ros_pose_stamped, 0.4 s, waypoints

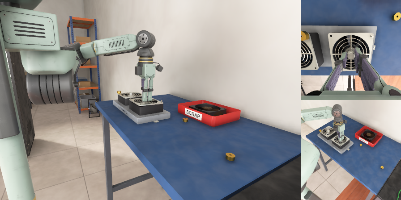R 591 1 91, 0 0 -100, -26 -97 0, 20. Base. Camera 95 -542 255, 68 70 -24, 72 -69 1
pose: {position: {x: 0.5908, y: 0.0009, z: 0.0906}, orientation: {x: 0.992, y: -0.129, z: -0.002, w: 0.002}}
gripper: {position: 0.0199}
base: {forward: 0.0000, left: 0.0000, turn_left: 0.000}

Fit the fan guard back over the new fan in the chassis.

pose: {position: {x: 0.5916, y: 0.0030, z: 0.0891}, orientation: {x: 0.992, y: -0.129, z: -0.003, w: 0.003}}
gripper: {position: 0.0118}
base: {forward: 0.0000, left: 0.0001, turn_left: 0.000}
